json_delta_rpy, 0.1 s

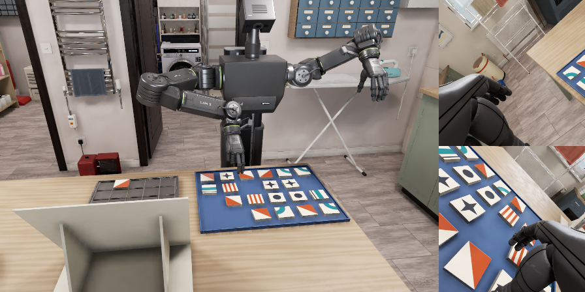R 397 -112 923, 0 0 -100, 100 5 0, 66, tips 12 0 105, 20 79 105, 6 79 105, -8 34 56, -18 33 50. L 417 324 1187, 0 0 -100, -100 -1 0, 81, tips 13 10 103, 18 -89 104, 3 -90 105, -11 -90 102, -24 -88 86. Base. Camera 1355 -296 1475, -89 11 -44, 12 99 0

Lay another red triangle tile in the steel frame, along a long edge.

{"right": {"position": {"x": -2.2, "y": 7.4, "z": -9.2}}, "left": {"position": {"x": -0.1, "y": 0.4, "z": -0.1}}}
